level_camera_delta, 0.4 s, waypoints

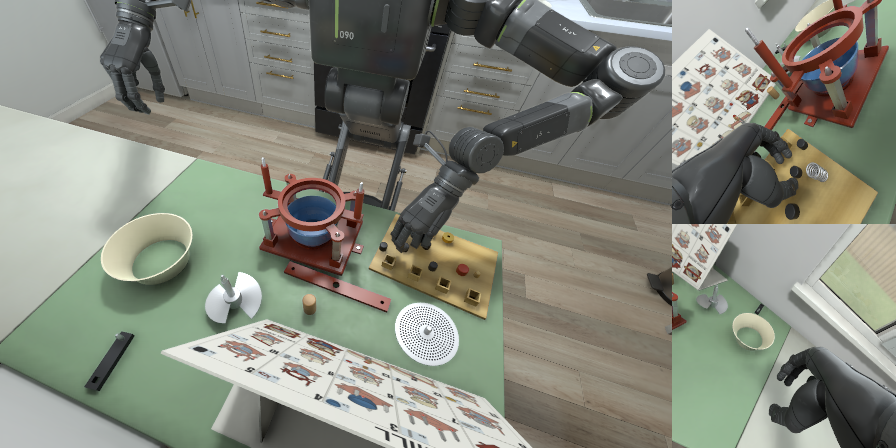R -386 331 613, 0 100 0, -33 0 -94, 34, tips 15 22 124, 24 71 125, 7 71 125, -10 40 66, -22 39 60. L 174 514 398, 0 100 0, 76 0 65, 28, tips 15 -25 124, 24 -68 125, 6 -68 125, -10 -40 66, -21 -39 60. Base. Camera 562, 2 76 65, 100 -3 0

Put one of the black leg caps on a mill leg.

R500500500t500500500i500500500m500500500r500500500l500501500 L500525500i501500500m500500500r500500500l500500500 B500500500
